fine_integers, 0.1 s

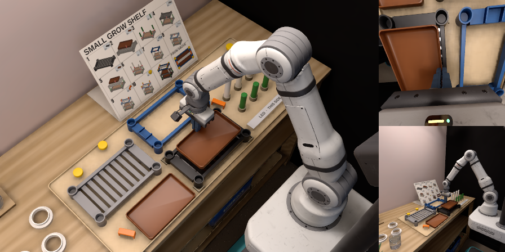R 511 42 86, 0 0 -100, 100 3 0, 2. Base. Camera -27 625 1286, 39 -40 -83, -71 -70 0
51058,4151,8621,21822,22591,-56,231,0,0,0

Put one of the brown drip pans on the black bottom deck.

51010,4233,8068,21929,22558,-60,309,0,0,-1
